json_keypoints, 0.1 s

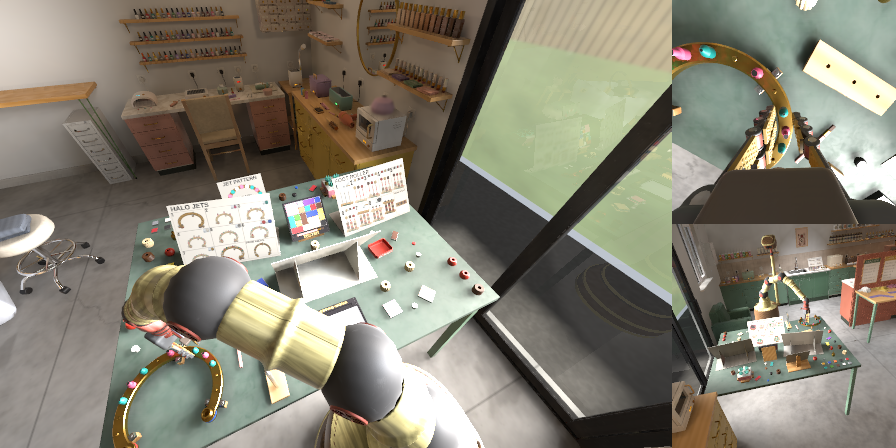R 495 484 92, 1 0 -100, 67 -74 1, 27. Base. Camera 52 167 949, 64 -29 -72, -41 -91 1
{"arm": {"points": [494.2, 484.5, 211.5, 479.2, 501.7, 91.4, 510.7, 467.0, 91.7]}, "base": [0.0, 0.0, 0.000]}

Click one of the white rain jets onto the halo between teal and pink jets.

{"arm": {"points": [493.6, 484.2, 263.7, 476.7, 503.0, 143.6, 511.6, 464.6, 143.9]}, "base": [0.1, 0.0, 0.000]}
